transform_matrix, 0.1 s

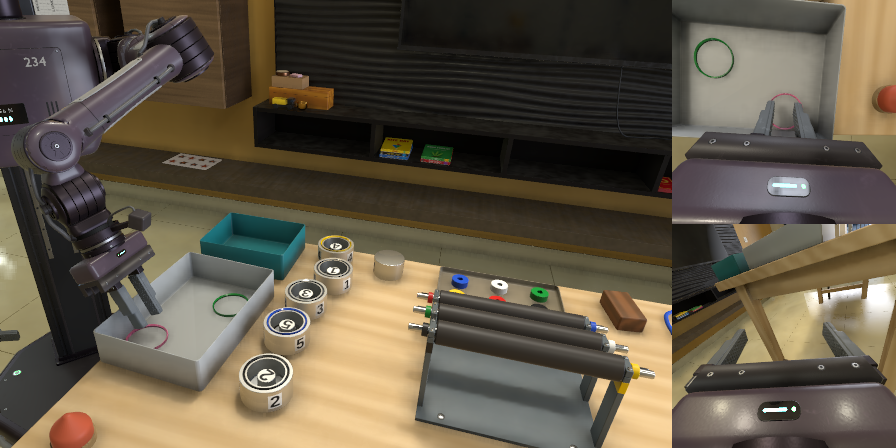R 398 -145 664, 37 93 -7, 90 -38 -21, 110. L 579 78 804, 34 27 -90, 61 -79 -1, 27. Camera 1235 -18 1283, -73 51 -46, 55 83 4
right matrix: 0.219 0.902 0.372 0.398 -0.015 -0.378 0.926 -0.145 0.976 -0.208 -0.070 0.664; gripper: 0.110
left matrix: 0.716 0.607 0.344 0.579 0.544 -0.794 0.270 0.078 0.437 -0.006 -0.899 0.804; gripper: 0.027

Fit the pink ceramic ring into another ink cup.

right matrix: 0.218 0.902 0.372 0.398 -0.014 -0.378 0.926 -0.145 0.976 -0.207 -0.070 0.664
left matrix: 0.716 0.605 0.347 0.579 0.543 -0.796 0.268 0.073 0.438 -0.004 -0.899 0.792
